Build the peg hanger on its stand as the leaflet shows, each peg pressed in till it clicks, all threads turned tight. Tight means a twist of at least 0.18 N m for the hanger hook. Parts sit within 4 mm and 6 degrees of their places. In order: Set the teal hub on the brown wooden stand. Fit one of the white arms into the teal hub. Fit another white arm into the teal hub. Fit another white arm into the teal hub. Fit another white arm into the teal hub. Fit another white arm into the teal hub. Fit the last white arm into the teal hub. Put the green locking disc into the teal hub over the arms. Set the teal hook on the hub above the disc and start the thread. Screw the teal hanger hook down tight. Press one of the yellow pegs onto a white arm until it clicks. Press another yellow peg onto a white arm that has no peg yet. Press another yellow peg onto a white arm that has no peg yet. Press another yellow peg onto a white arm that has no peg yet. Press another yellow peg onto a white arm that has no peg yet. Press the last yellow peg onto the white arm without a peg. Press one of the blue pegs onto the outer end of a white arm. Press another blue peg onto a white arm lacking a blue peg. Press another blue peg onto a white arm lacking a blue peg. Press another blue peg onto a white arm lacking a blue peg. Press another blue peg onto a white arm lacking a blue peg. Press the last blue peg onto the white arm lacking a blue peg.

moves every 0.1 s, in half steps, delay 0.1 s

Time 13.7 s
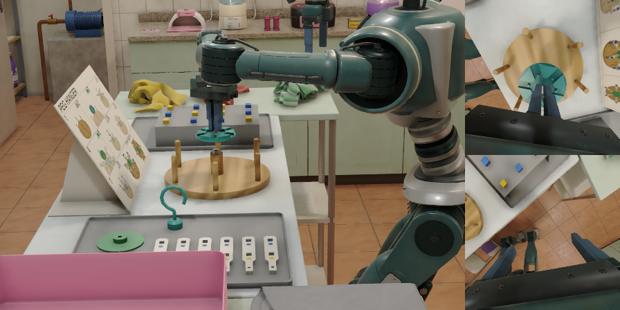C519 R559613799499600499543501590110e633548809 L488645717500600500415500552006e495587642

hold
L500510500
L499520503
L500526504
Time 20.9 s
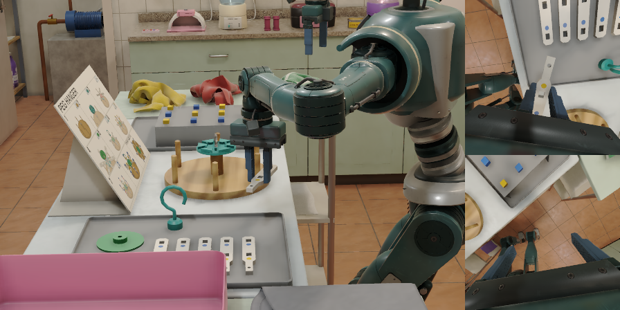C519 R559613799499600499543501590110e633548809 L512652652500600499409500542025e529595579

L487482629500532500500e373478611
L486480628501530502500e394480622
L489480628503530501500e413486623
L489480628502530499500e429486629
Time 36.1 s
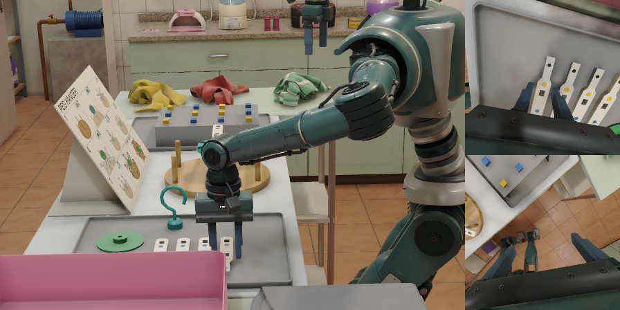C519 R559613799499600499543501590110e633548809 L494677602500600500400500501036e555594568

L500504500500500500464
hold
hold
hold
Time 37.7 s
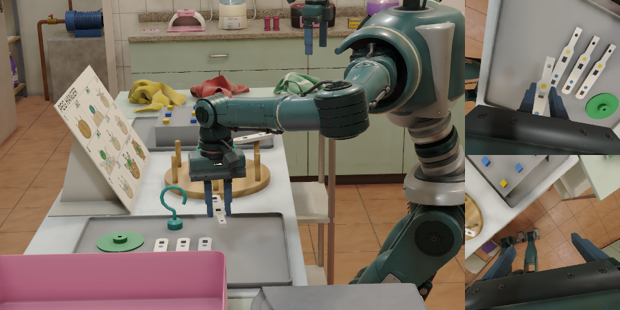C519 R559613799499600499543501590110e633548809 L489660627500600500402500481025e541595573

L478476626500470500500
Re498500501 L478476626500470500500e399496568
L477478624500470500500
L477476624499470503500
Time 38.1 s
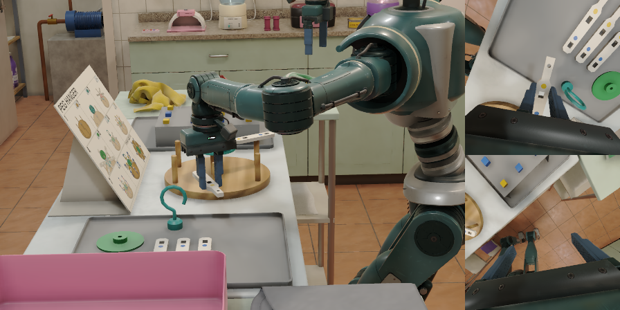C519 R559613799499600499543501590110e633548809 L484654654500600499408500460025e519594588

L479478625501470502500
L478476626501470502500
L477476624500470500500e437486608
L476474627501470502500
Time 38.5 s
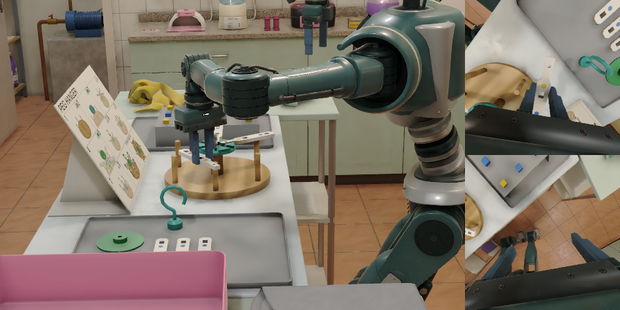C519 R559613799499600499543501590110e633548809 L480650681501600499420500441025e503593610

L476474627501470502500
L478476626501470502500
L477476624501470502500
L478480618501472502500
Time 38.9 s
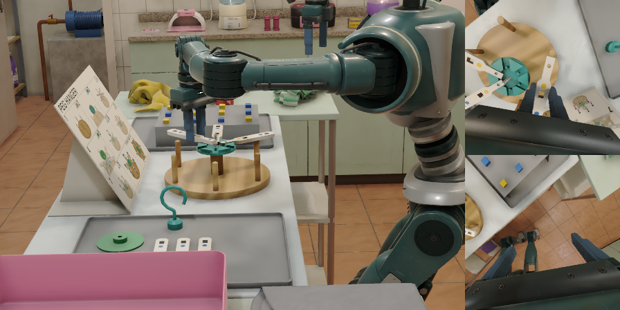C519 R559613799499600499543501590110e633548809 L475644709501600499435500424025e495590636

L481486607501474502500
L486510581501480502500
L489532556501488502500
L492542526501494502500
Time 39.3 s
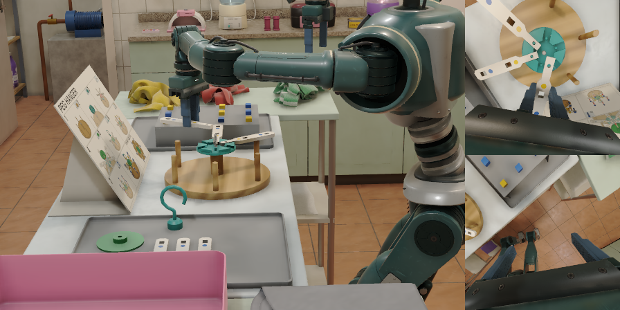C519 R559613799499600499543501590110e633548809 L473646727500600499447500415025e496591656

L495534508
L498520501
hold
hold
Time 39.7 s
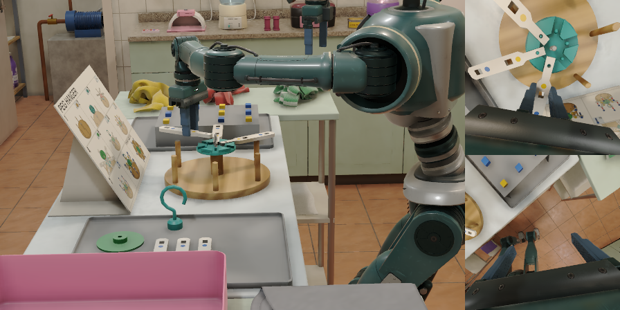C519 R559613799499600499543501590110e633548809 L472650728500600500448500415025e496594657

hold
L499510498
L499518498502500499500
L499522498
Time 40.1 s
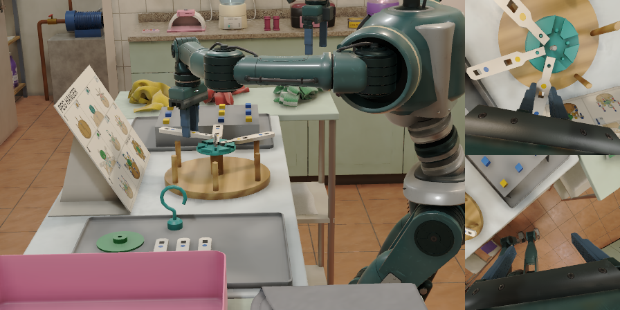C519 R559613799499600499543501590110e633548809 L472652728500600500448500415025e496595657

L500518500
L500516500
L500514500
hold
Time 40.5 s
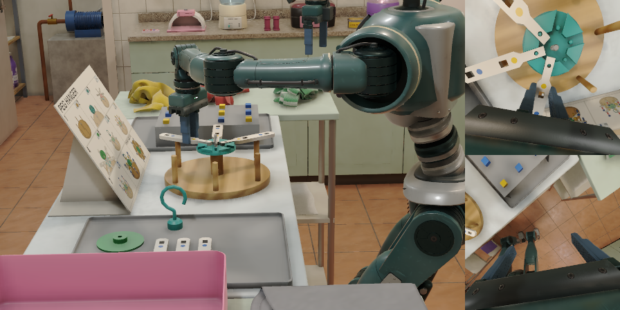C519 R559613799499600499543501590110e633548809 L472656728500600501448501415025e496596656

hold
L500504500500500500511
hold
hold
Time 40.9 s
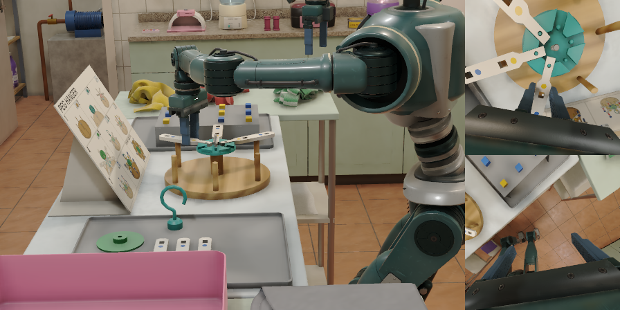C519 R559613799499600499543501590110e633548809 L472656728500600501448501415036e496597656

hold
L502496499
L500484500
L500468500
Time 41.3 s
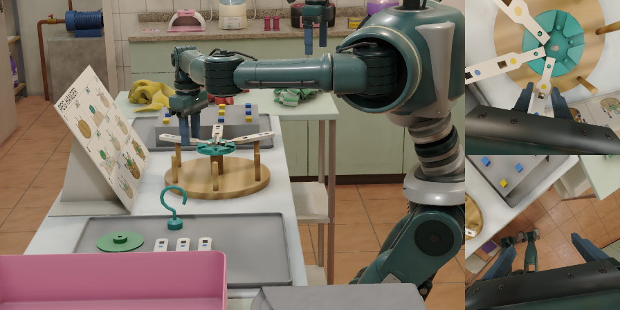C519 R559613799499600499543501590110e633548809 L472655728500600501448501415036e496596656

L501446490500502500500
L502428476500506500500
L504436449499512498500
L508460420499518498500
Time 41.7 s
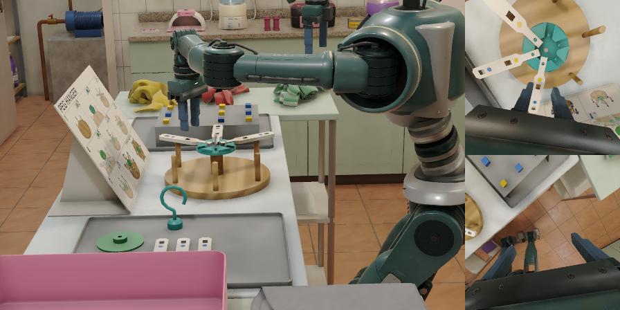C519 R559613799499600499543501590110e633548809 L472642722500600501444501417036e495590650

L509488394500526500500e501486394
L512506376500530500500e510500377
L512514369499530498500e521508375
L511518367499530498500
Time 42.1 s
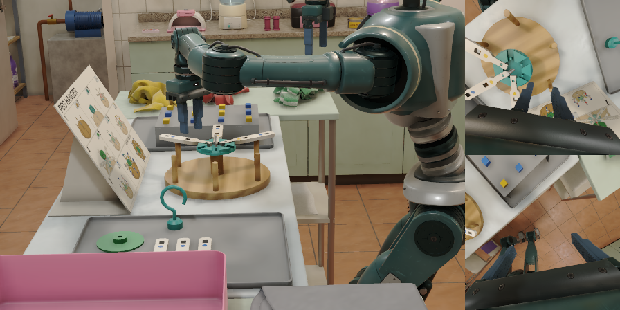C519 R559613799499600499543501590110e633548809 L474642697500600501428500430036e497589625

L512518369499532498500
L512518369499532498500
L512518369499532498500
L512518369499530498500
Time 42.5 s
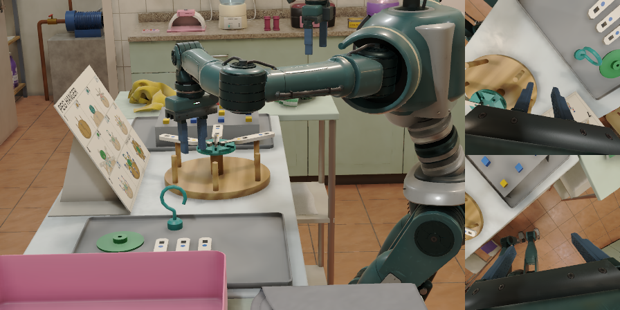C519 R559613799499600499543501590110e633548809 L477645669500600500414500449036e508592600

L512516369500530500500
L512516369500530500500
L512516369499532498500
L511516372499532498500
